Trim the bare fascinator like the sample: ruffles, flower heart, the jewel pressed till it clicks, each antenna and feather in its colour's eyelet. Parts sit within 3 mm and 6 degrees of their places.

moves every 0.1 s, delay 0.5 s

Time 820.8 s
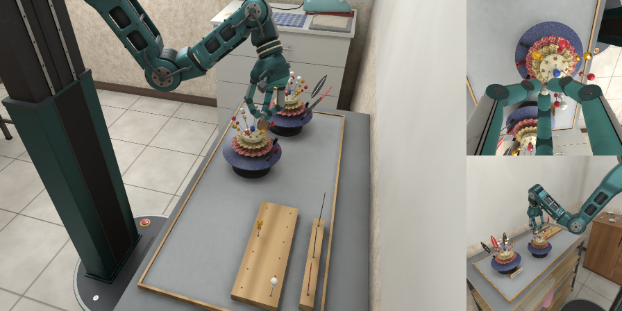C539 R519618442490599501432492573011t500486652i513507653m489506653e456593454

R504485493500501499500
R507488481500503498500
R510493467499505496500
R512495455498507495500
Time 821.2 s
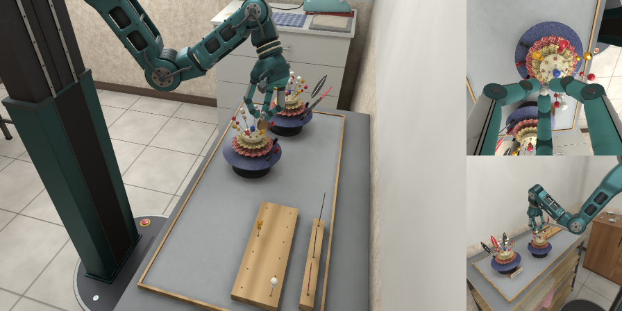C539 R519618442490599501432492573014t500485652i514508652m487507652e456593454

R511497448498508494500
R509498445498508494500
R507499444498508494500
R504500444498507494500
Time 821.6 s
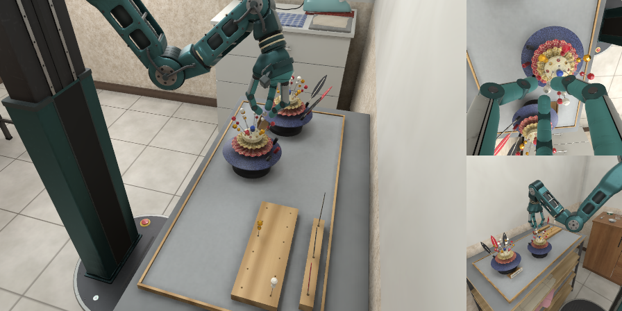C539 R521613437492600502434493575021t500481652i516509652m484509653e459591453

R502501445498506495500
R500502445498506495500
R499504445498506495500
R496506445498505496500
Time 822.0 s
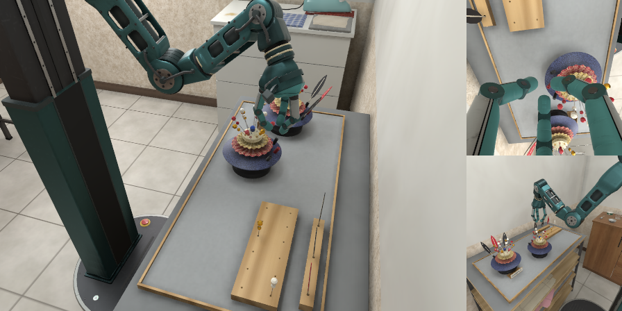C539 R525612416500600500443500582021t500481652i516509653m484509653e461590445

R495507445498504497500
R493509446499504497500
R491511447499503497500
R489513447499503497500
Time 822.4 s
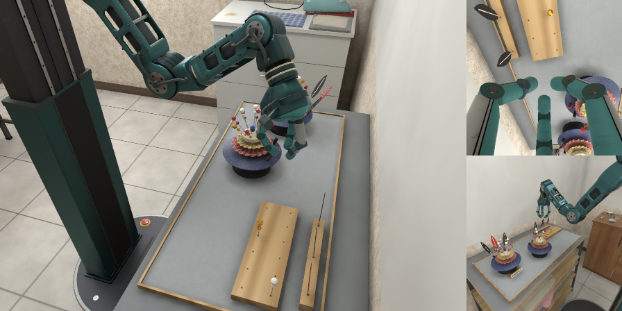C539 R526613393506600497450505587021t500481652i516509653m484509653e461588435

R488517448
R488521450499502499500
R488527455499501499500
R489533459
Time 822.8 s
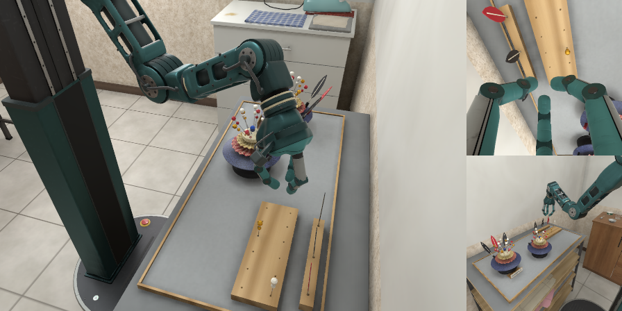C539 R524616371511599496456509589021t500481652i516509653m484509653e460585426

R492537469
R496537481
R500532491
R503524497
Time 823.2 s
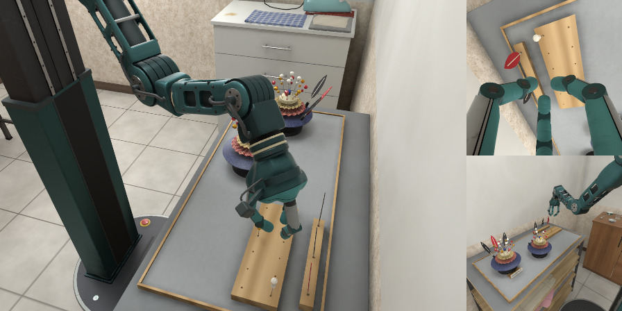C539 R519624350512599495459510591021t500481652i516509653m484509653e458581415

R503514499
R501507501
hold
hold
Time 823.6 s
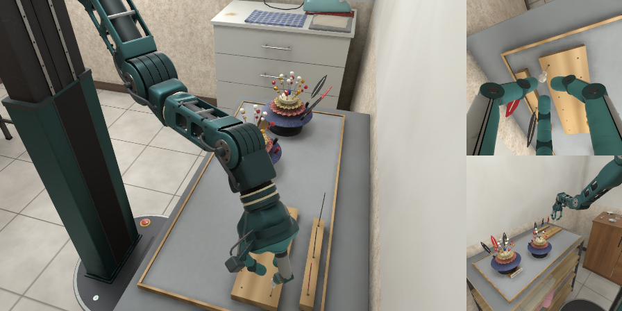C539 R516638338513599495459510591021t500481652i516509653m484509653e458576408

hold
R501500499t500505500i496497500m505497500
R502500498
Rt500505500i495497500m505497500
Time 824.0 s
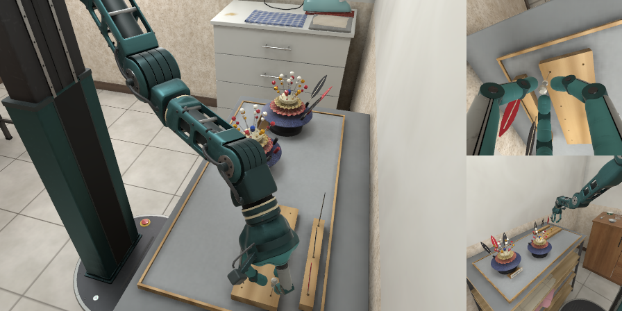C539 R517644338513599494459511591021t500481652i516509653m484509653e460573406

Rt500505500i495497500m505497500
Rt500505500i495497500m505497500
Rt500503498i496498497m504497497
Rt500506496i491495494m510495494
R500499500t500510493i486492490m514492490
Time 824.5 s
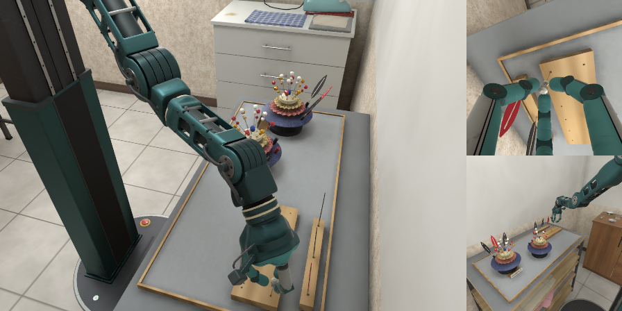C539 R517644338513599494459511591014t500485653i514508653m487508653e460573405

R500490499m514492491
R501481500t500510495
R503477504i487492492
R505479511
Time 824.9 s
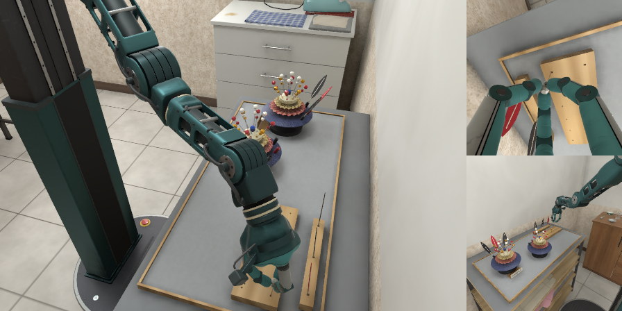C539 R517643337513599494459511591009t500487653i511507654m489506654e460573405

R508483527500500500500
R511484541
R511485551
R509484554501500499500
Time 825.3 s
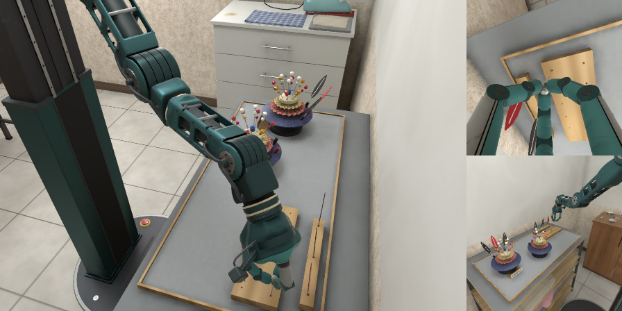C539 R517640337513599494459511591007t500488652i511506652m490506652e460574406

R506484555
R504484554502499499500
R502485554503499499500
R500486555503499499500
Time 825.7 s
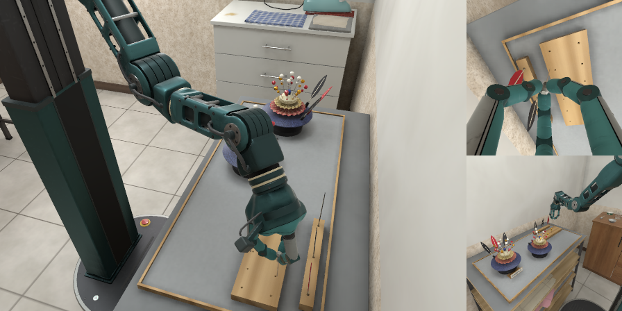C539 R520632347513599494459511591007t500488652i511506652m490506652e458580413

R497486556503499499500
R495486555503499499500
R492486555504499498500
R490486554504499498500
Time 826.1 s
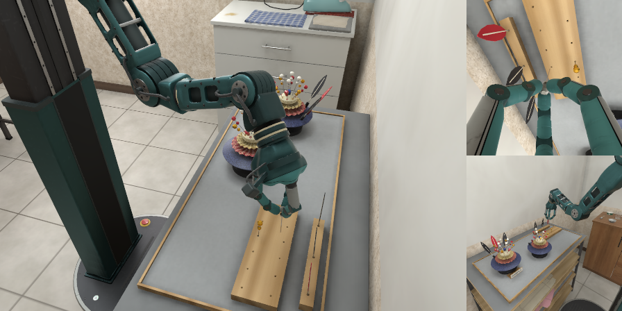C539 R523626369515599495459511591007t500488652i511506652m490506652e456588426

R488486554504499498500
R486487553505498498500
R483488552505498498500
R482489550505498497500
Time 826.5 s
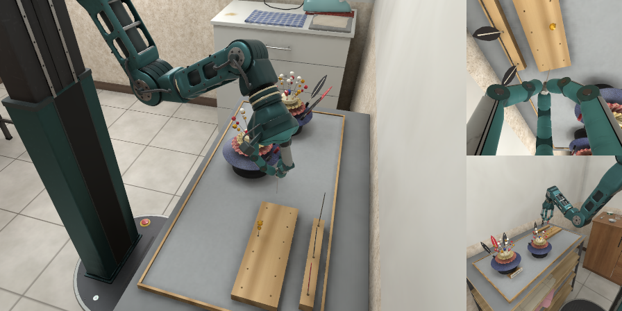C539 R522620392517599498458509590007t500488652i511506652m490506652e452593436

R482491543504498498500
R485494533504499498500
R490499522503499499500
R495503513
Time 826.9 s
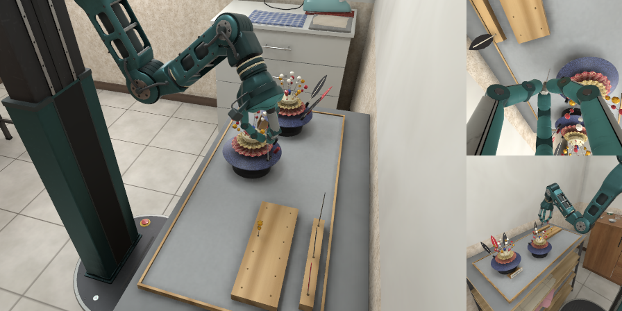C539 R518614414520598503457506590007t500488652i511506652m490506652e447596444

R498504506
R500502502501500500500
R500500500
hold
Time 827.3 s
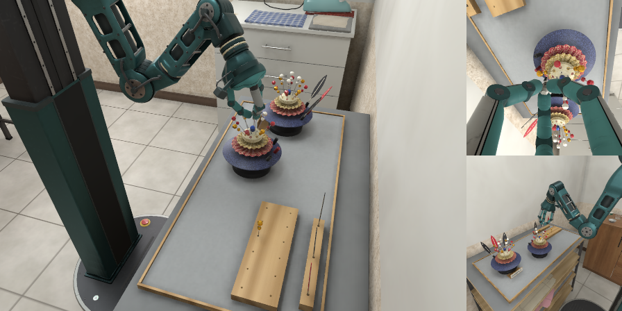C539 R510610432524597509455503589007t500488652i511506652m490506652e440599450

R500500500
R501503500502499503500
R502505501503498505500
R502505501503499504500
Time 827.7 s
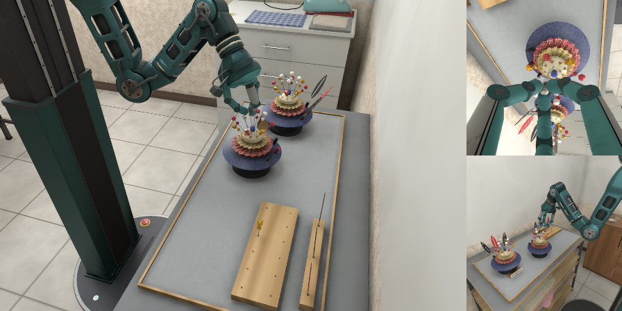C539 R509611436524596510455502589007t500488652i511506652m490506652e438599451

R501505501
R500505501
R500505501
R500505501
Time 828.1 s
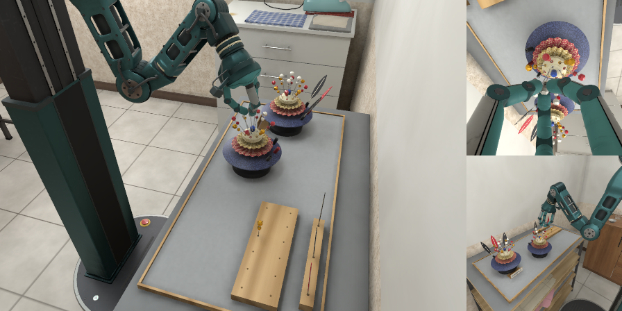C539 R509611436523597512455500589007t500488652i511506652m490506652e438599451

R500504501
R500503501
hold
hold
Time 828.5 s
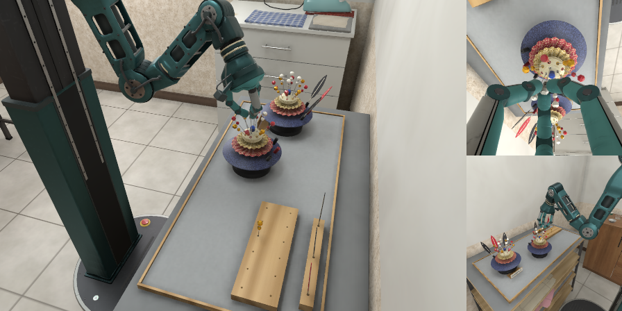C539 R510614436520597515454496589007t500488652i511506652m490506652e440599451

hold
R500502500
R501505501
R501507502
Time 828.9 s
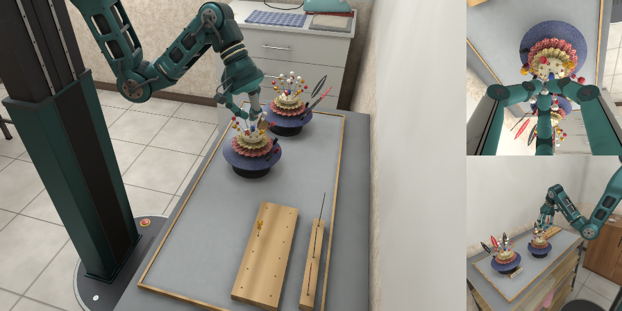C539 R510615436520597514454496589007t500488652i511506652m490506652e438599451

R500506502t500507497i490494495m510494494
R500504501t500502499i497498498m504498498
Rt500499500i501500500m499500500
Rt500499500
Rt500498500i501501500m499501500
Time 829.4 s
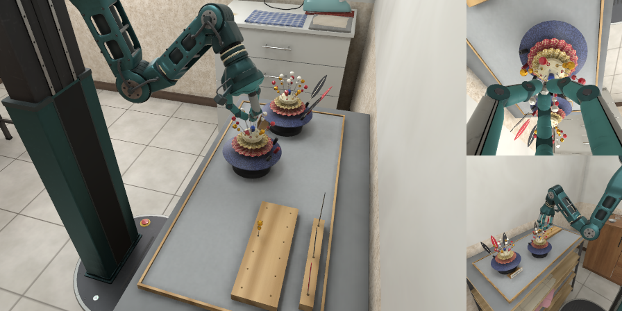C539 R510616437520597514454496589007t500488652i511506652m490506652e438599451

Rm499501500
hold
hold
R499498500t500498500i502501500m497502500
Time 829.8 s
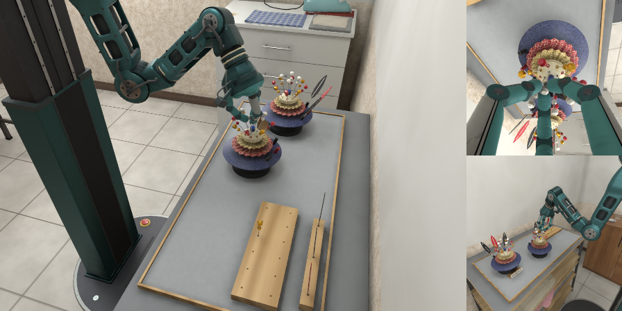C539 R510618437520597514454496589010t500487652i512507652m489506653e437600451

R498492499t500496500i504502500m495503500
R499486496
R505486489499500502500
R513489480498500504500
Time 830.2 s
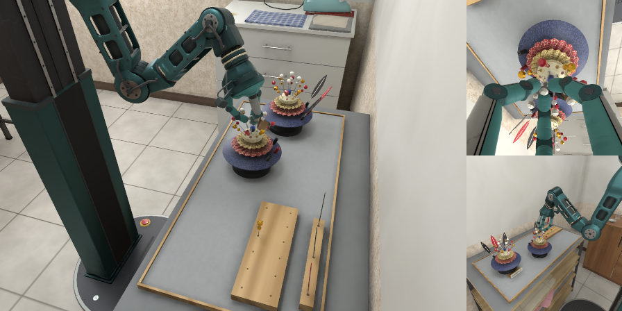C539 R510618437520597514454496589012t500485652i513507652m488507653e437600451

R521493467497501505500
R524497457497501505500
R522501451497501505500
R517505449497501505500
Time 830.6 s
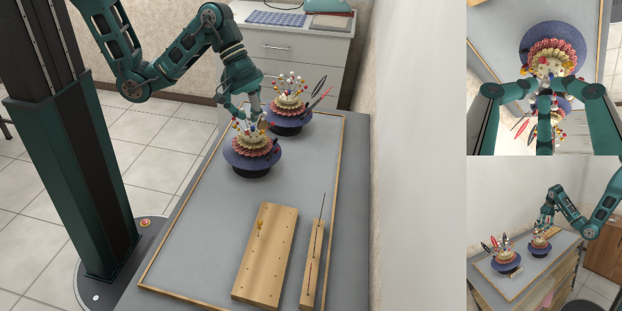C539 R509615436520597514454496589021t500482652i516509652m484509653e438599451

R511510448497501504500
R506514449497501504500
R501519450496501504500
R496523452496501504500
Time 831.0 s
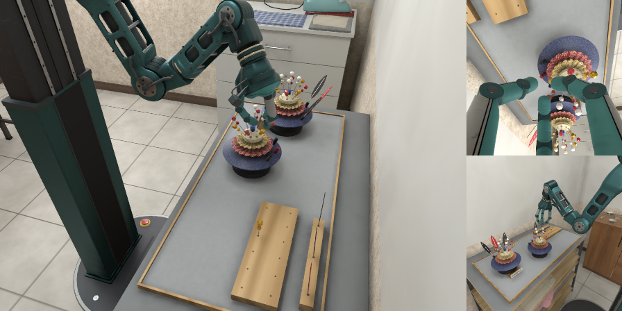C539 R517612422513599511455496589022t500481652i517510652m483510653e450595446

R492528455497501503500
R489532458497501503500
R487536464497501503500
R486539470497500503500
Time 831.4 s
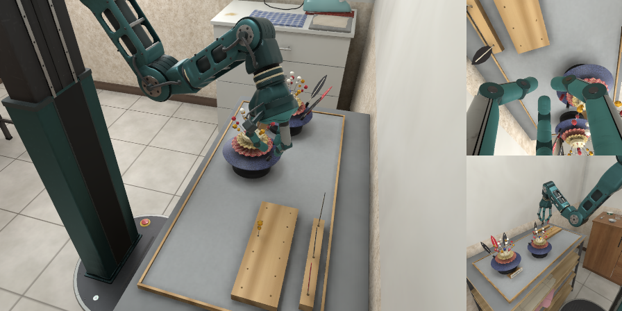C539 R521617401506600507456496590022t500481652i517510652m483510653e457591437

R488538480498500503500
R492534489498500502500
R497526496
R498519500
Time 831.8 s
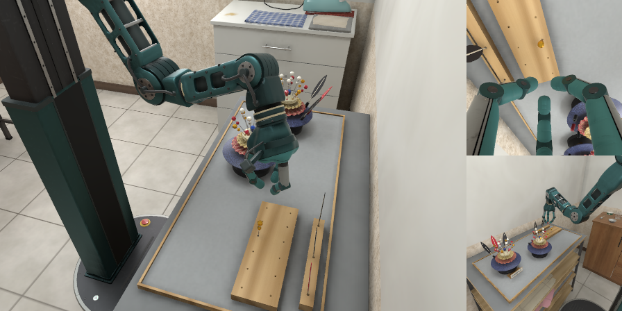C539 R518629383501600504458497591022t500481652i517510652m483510653e456589430

R499510501
hold
hold
hold
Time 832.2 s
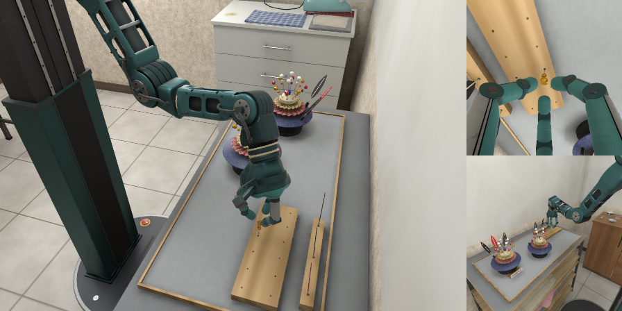C539 R513643375497600502458497591022t500481652i517510652m483510653e454589428

R501500499t500504500i496498500m505497500
R501500499500501500500
Rt500504501i496498500m505497500
Rt500504501i496497500m505497500
Rt500505500i496497500m505497500
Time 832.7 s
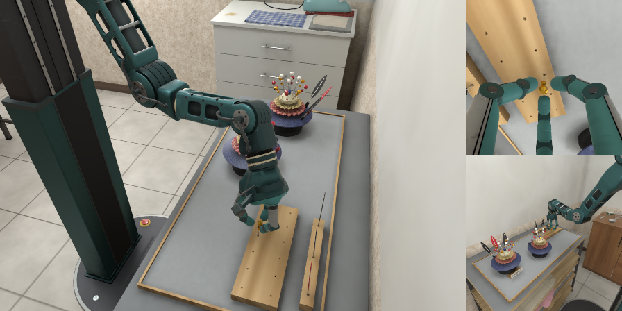C539 R513647375497600501458498591022t500481652i517510652m483510653e453590429

R500498500t500506500i495497500m505497500
R500490500t500504498i495497497m506497497
R502481501t500508495i490494493m511494493
R507478504500499501500t500511493i485492490m515491489
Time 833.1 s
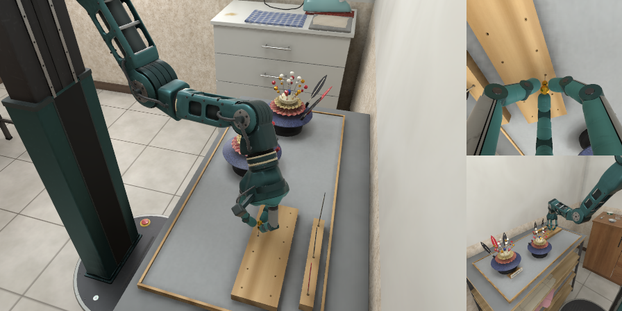C539 R513647375497600501459498591012t500486653i513507652m488507653e454590428

R514480509500497503500i486492491
R526482520500494506500m513493491
R537483531500492508500m513493492
R541484539500490510500
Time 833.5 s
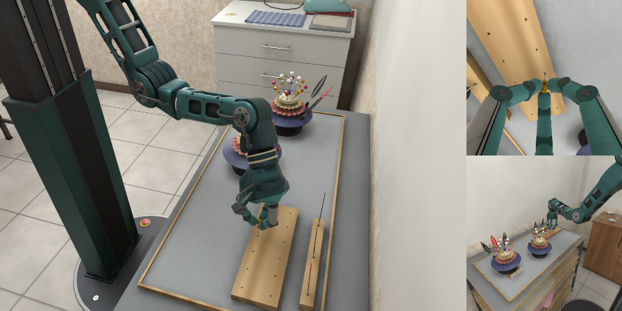C539 R513644375497600501459498591008t500488654i511507653m490506654e454590428

R539483543500489510500
R535482547499489510500
R530482549499489510500
R525481551498489511500
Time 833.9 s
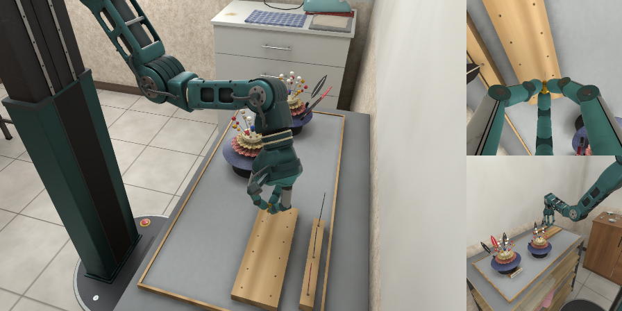C539 R521636380492600501454495588007t500488652i511506652m491505652e459587428

R520480553498489511500
R514480556498488511500
R507481556497489510500
R500482557496489510500
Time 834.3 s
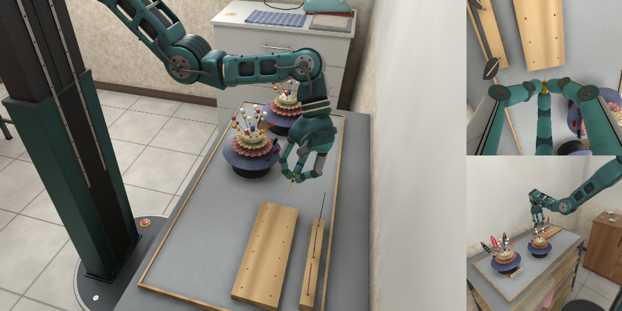C539 R536629398477597497442489581007t500488652i511506652m491505652e474577433

R493483556496489510500
R484487556496489510500
R476491552496490509500
R471499541497492507500
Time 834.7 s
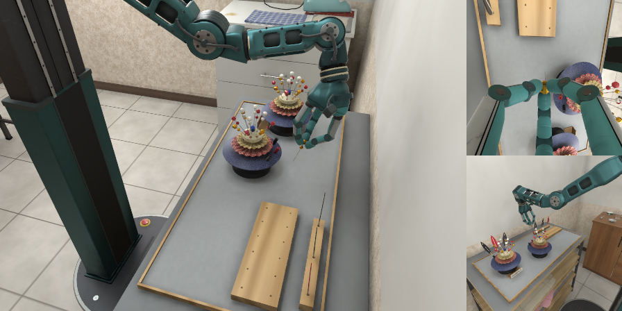C539 R543621420463592489432481571007t500488652i511506652m491505652e485568444

R471506528497495506500
R477512513498497504500
R485513502
R493509498
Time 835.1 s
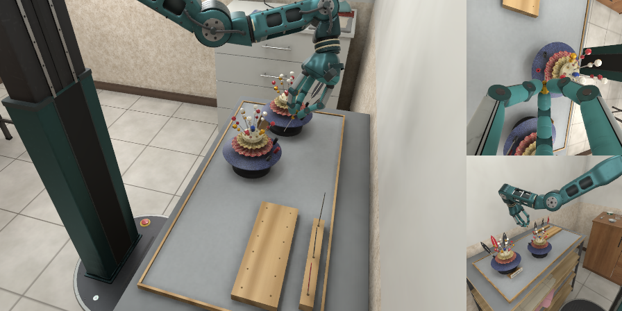C539 R539615442454586477425476561007t500488652i511506652m491505652e487566458

hold
hold
R500500500
hold
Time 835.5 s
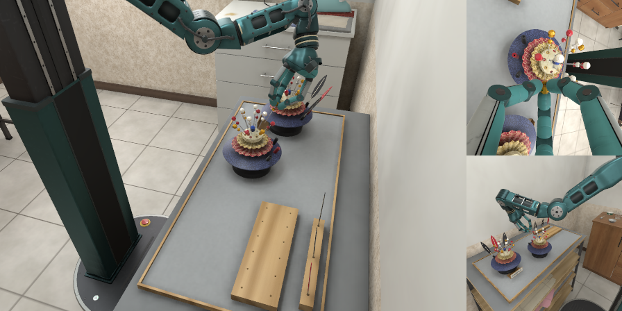C539 R528617452450582471422473556007t500488652i511506652m491505652e480574466

R498502500499499500500
R497504499498498499500
R497505499
R497505499
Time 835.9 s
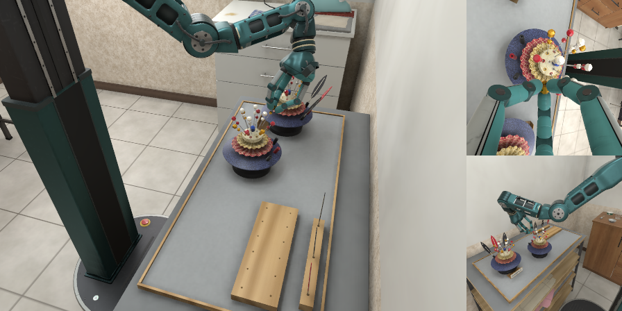C539 R527619452450582471422472556007t500488652i511506652m491505652e478576466

R498504499
R497504498
R498504498
R498504498
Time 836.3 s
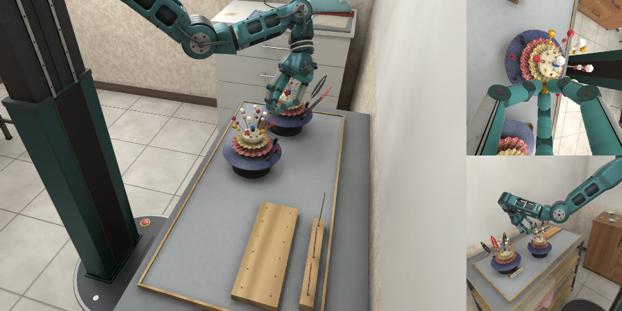C539 R526620452451581469421474556007t500488652i511506652m491505652e477577466

hold
R499501500
hold
hold
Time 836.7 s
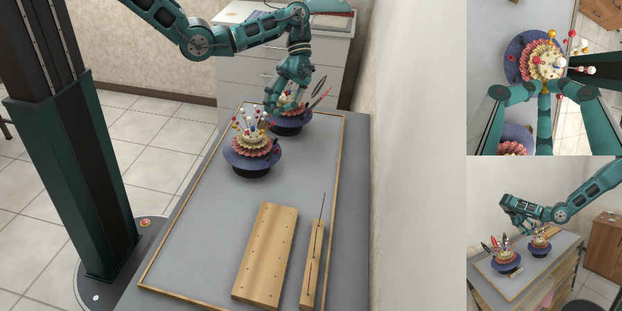C539 R525622451451581469421474556007t500488652i511506652m491505652e476578466

R499501499
R498503498
R497505498
R497504499
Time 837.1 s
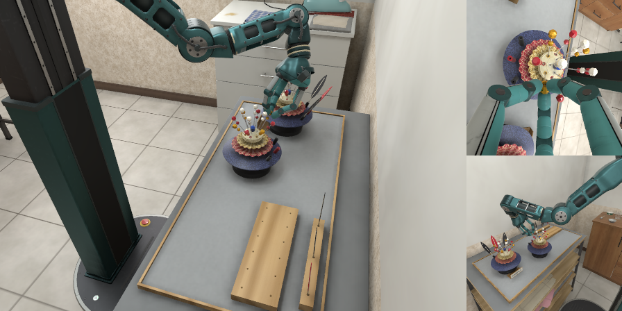C539 R525623451451581469421474556007t500488652i511506652m491505652e475579465

R498503499i487491492m512493493
hold
hold
R499500500
hold
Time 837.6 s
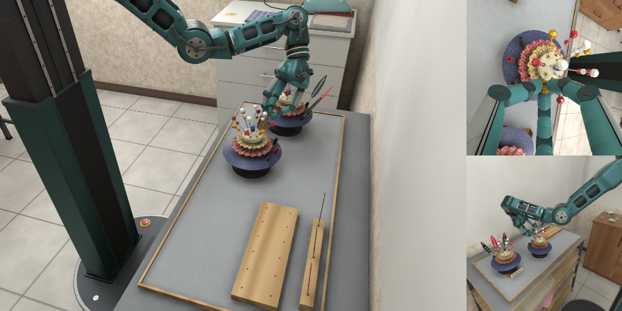C539 R524624451451582469421474556007t500488652i511506652m491505652e474580465

hold
R500500500
Rt500508496i490493494m509495495
Rt500503498i497498498m503498498
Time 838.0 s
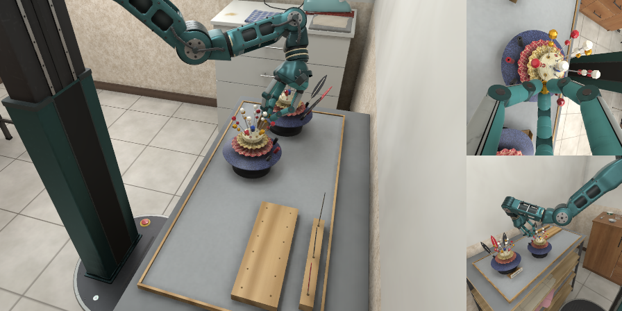C539 R524625450451582469421474556007t500488652i511506652m491505652e474580465

Rt500499500i501500500m499500500
Rt500499500
Rt500498500i501501500m499501500
Rt500498500i502501500m498501500
Rt500498500
Rm498501500
R501499500t500498500i501501500m497502500
R505492503500501500500t500497500i503502500m496502500
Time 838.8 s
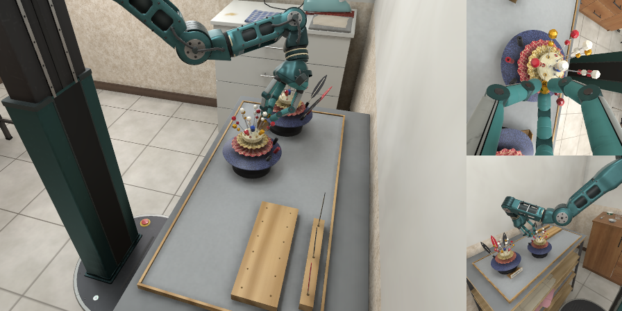C539 R524625450451581469421474556010t500486653i512507653m489506653e474580465

R510485504500502498500t500497500
R514483498500506495500
R516487488500510492500t500498500i502501500m498501500
R516494475501514490500t500495500i505503500m495503500
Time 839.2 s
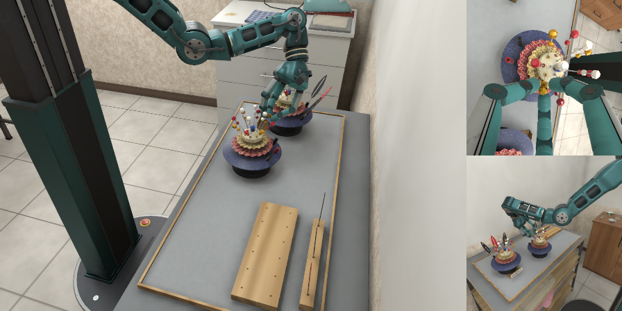C539 R524625450451581469421474556015t500484653i514508653m487507653e473580465

R516500466501515488500t500495500
R515506460501516487500i503502500
R514509457501516487500
R512512456501515487500
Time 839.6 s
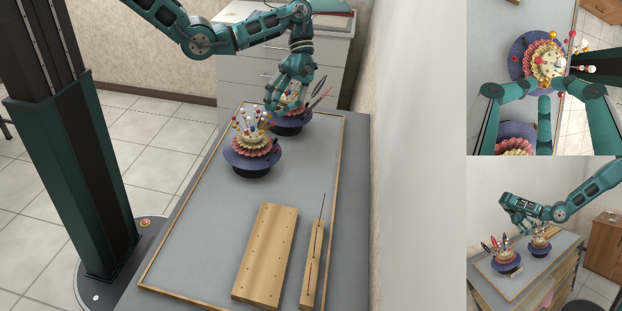C539 R528619450453584471423478560022t500481653i517510652m484509653e477577465

R511514455501515487500
R510515455501515488500
R510515455501516488500
R510515458500516487500
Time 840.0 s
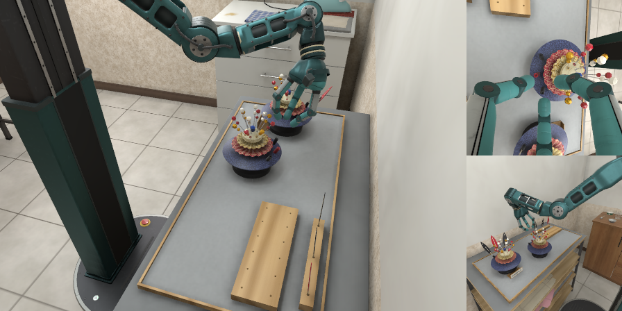C539 R534620437463591482435489575032t500476653i521512652m479512653e479576458

R508514462500515487500
R505511472500513489500
R503507483501510492500
R501503493500505495500
